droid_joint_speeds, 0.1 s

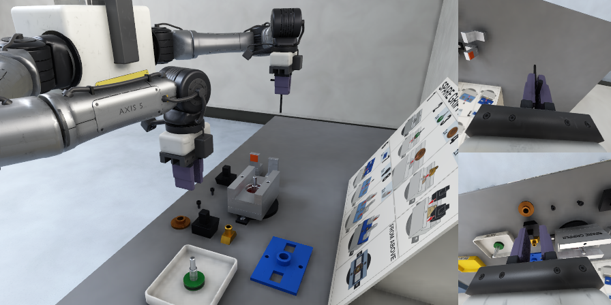R joints 83 54 -86 128 86 -91 75, 406 -218 97, 0 0 -100, 4 100 0, 20. L joints 88 46 -76 114 94 -102 68, 470 200 187, 0 0 -100, 0 100 0, 5. Torso joints 284. Base. Camera 701 -684 390, -38 83 -40, 91 41 -2

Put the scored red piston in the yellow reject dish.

[0.02, -0.53, 0.02, -0.53, 0.00, -0.05, 0.00, 0.79, 0.00, 0.00, 0.00, 0.00, 0.00, 0.00, 0.00, 1.00, 0.000, 0.000, 0.000, 0.00]
